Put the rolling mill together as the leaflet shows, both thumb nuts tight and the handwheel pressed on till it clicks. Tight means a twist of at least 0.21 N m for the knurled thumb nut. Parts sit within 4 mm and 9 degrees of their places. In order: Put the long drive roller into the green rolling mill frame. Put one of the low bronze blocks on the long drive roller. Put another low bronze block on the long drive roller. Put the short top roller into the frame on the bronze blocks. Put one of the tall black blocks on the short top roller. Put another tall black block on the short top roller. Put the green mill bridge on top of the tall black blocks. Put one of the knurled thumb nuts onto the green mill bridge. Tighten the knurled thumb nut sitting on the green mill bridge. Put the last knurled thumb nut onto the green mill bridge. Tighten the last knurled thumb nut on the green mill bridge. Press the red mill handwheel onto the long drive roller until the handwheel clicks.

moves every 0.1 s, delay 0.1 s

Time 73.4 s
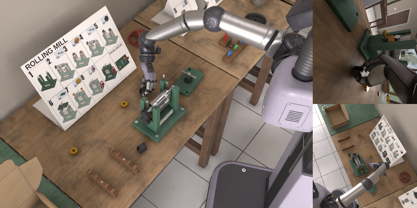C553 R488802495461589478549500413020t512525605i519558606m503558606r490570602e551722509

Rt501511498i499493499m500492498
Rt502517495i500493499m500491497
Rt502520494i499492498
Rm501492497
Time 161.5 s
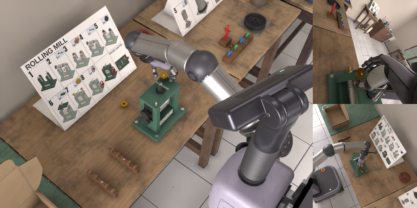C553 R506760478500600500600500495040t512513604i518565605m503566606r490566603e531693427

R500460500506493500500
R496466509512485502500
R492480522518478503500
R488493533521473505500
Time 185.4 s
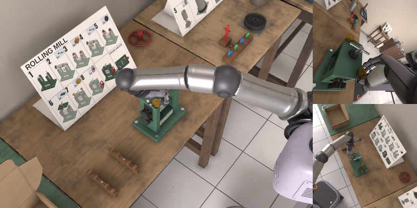C553 R499761447501600501593499536023t513522604i518557606m503558605r490551602e547699419

Rt501511497i500491498m500496499
R500499499500499501500t500505499i500496499m500498499
R500499499500497501500t500499500i500501500m500501500
R500499499500491500500t500498500i499502500m500502500r500502500
R500499499500482500500t500497500i500503500m500503500r500504500
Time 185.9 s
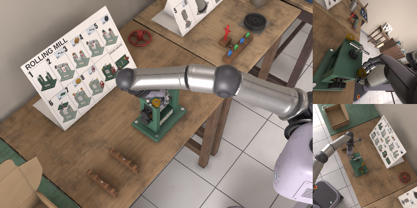C553 R499761447500600501593500537024t513521604i518558606m503558605r490551602e548699419

R500499499500467500500t500496500i500503500m500504500r500505500e511476487
R501499498500451500500t500496500i500503500r500504500
R501498498500439499500r500506500
R502498497500434499500r500507500e531458483
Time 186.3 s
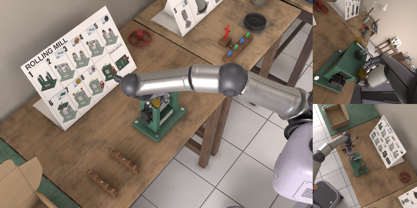C553 R499761448500600500574500567032t513517604i518562606m503563605r489556602e551691415

R501498497500433500500
R501499497500433500500e536463501
R501499498500433500500
R502499498500433500500
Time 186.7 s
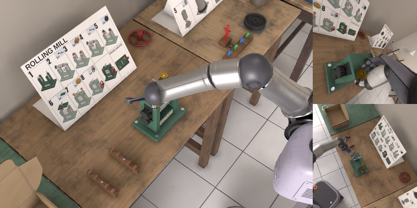C553 R499760447500600500501500600034t513516604i518563606m503563605r489563602e563677411

R502500497499433500500
R502500497499434500500e531485547
R502500498499437500500
R501500499499442500500
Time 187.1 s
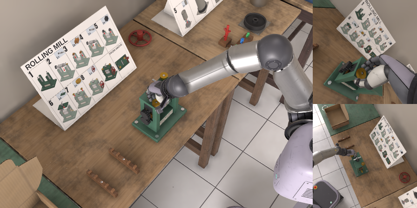C553 R500761446501600501427500568034t513516604i517563606m503563605r489563602e574669421

R501500500500447500500e536527597
R500499500500449501500e536548599
R500499501500450500500
R501499501500449500500
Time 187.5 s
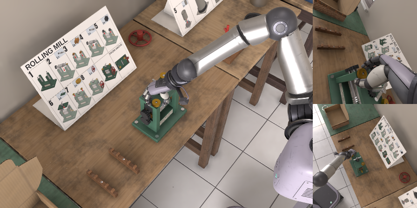C553 R500761446501600501400501498034t513516604i518563606m503563605r489563602e587682461

R502499503500446500500
R502499503499443500500
R501499502499438500500
R500499500499435500500
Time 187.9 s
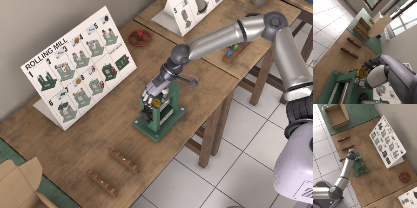C553 R500761447501600501417502444034t513516604i518563606m503563605r489563602e589700474

R499499499499433501500
R500499499499434501500
R500499499499439500500
R500499498500450500500
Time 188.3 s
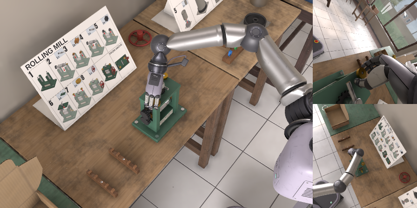C553 R500760448500600501483501402034t513516604i517563606m503563605r489563602e574709470

R500499498500469500500
R501499499501485500500
hold
hold
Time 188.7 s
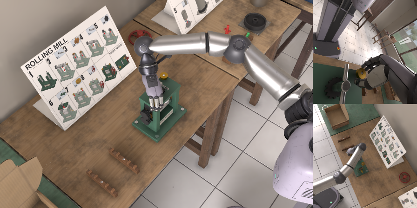C553 R500760447500600499528499404034t513516604i518563606m503563605r489563602e563712462

hold
R500499498501502500500t500505500i500493500m500495500r500495500
R501500498501505500500
R501500499500512500500t499505500m500495500r500495500
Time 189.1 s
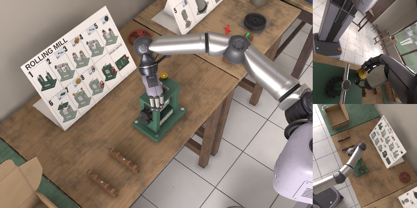C553 R500761447500600500528500404029t513518604i518560606m503561605r489561602e563711462

R501499499500522500500t499500500i500497499m500499500r500494500
R501499499500538500500t501515496i500489497m500496498r500494500e533495524
R501499499501553500500t504529489i499482494m501492497
R501499498500563501500t505534485i499479492m501490496
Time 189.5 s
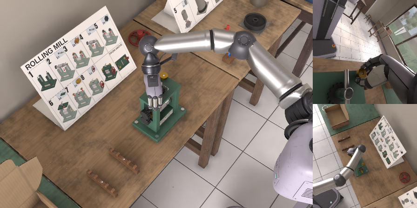C553 R500761447501600501496501400023t512522604i518557605m503558605r489554602e573709469

R500499498500566501500t505530486
R500499497500565502500t504529488m500489496r500499500
R499499497500563502500t504524491i498482494m500490497e531468498
R499499497500559502500t503520493i498485495m500491497
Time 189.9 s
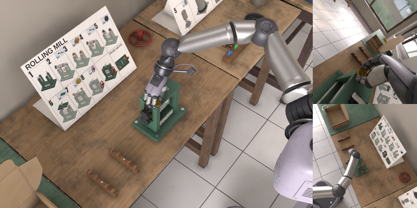C553 R500761447501600502433502426021t513524604i519557605m503558605r490552602e586704474

R499499497499556501500t503517495i499487497m500494499e499436460
R499499497499553500500t502513497i499490498m500496499
R499499499499551500500t502511497i499491498
R500499499500549500500t503508498i499493498m501497499
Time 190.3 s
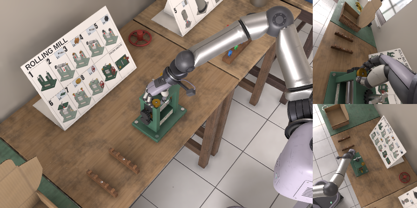C553 R500761446501600501401501487022t512522604i518556606m503558605r490552602e588683463

R500499500501552501500t503506498i500494498m501498499
R499499500501558501500t503506499m501497499e463486395
R499499500501564501500t503510498i499491498m500495499
R499499499501567501500t502517495i499487497m500493498
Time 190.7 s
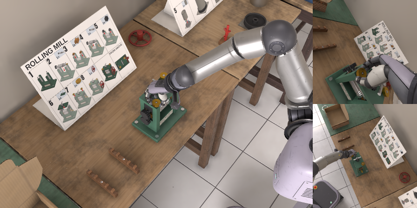C553 R500761447501600500413500549024t513521604i518557605m504558605r490552602e576668425

R499499499501567500500t503524492i499485496m500493498e471520463
R499499499500566500500t502522493i499486496e471524488
R500499499500566500500t502520494i499487496r500498500e470527505
R501499500500566501500t502516495i499489496m500495498
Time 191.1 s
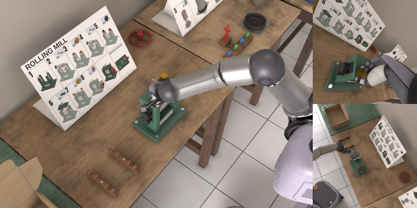C553 R499761447500600500487500599022t513522604i518556606m503557605r490552602e563677410

R501499500501567500500t502513497i499491498m500496499e466537511
R501499499500566500500t502510498i500493498m500497499
R501500499500562500500t501508498i500494498
R501500499500555500500t501506499i500494499m501497499
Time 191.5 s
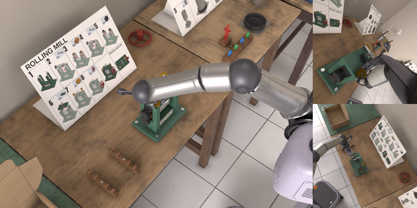C553 R499761447500600501556500583023t513522604i518557606m503558606r490550602e554686413

R501500499500541500500t501504499
R501499499500523500500t502507499i499493499m500496499
R501499499500509500500
Ri499493498
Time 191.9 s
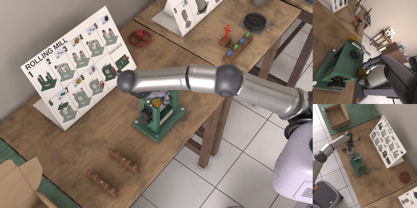C553 R499761448500600501591500542024t513521604i518557606m503558606r490550602e548697418

Rt501506499i499494498m500497499
Rt501504499
R500499499500499500500t501502500i500497500m500499500
R500499498500498500500t500501500i500500501m500500501
R500499498500493500500t500499500i500501500m500502500r500502500
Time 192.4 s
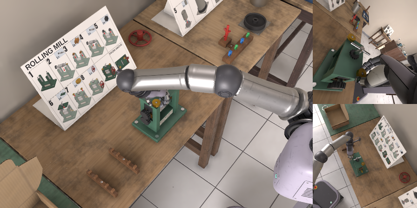C553 R499761448500600501592500540024t513521605i517557606m503558606r490550602e548698419

R500500498500485500500t500497500i500502500m500503500r500503500
R500500498500470500500t500496500i500503499m500504499r500505500
R500499498500454500500t500495499i500506499m500504499r500510500e518468483
R501498498500441500500t500497500m500502500r500510500
